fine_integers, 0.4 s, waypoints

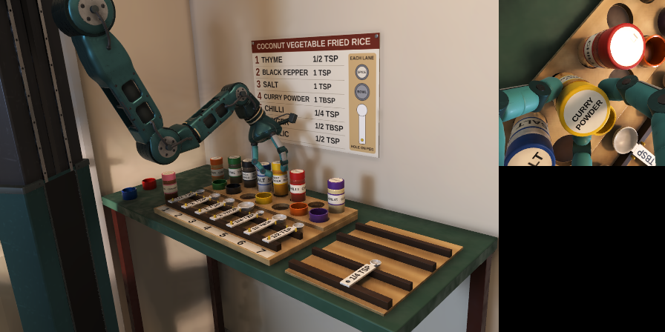R 398 334 107, 39 -23 -89, -30 -95 12, 38, tips 0 -29 152, 22 13 152, -24 14 152. Base. Camera 703 -850 479, -30 91 -28, 95 29 -7
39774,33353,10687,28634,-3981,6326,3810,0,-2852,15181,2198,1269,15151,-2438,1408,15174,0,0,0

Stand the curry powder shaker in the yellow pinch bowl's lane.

39755,33347,10153,29053,-4054,5614,2325,0,-1583,14673,694,367,14451,-839,308,14474,1,-1,1
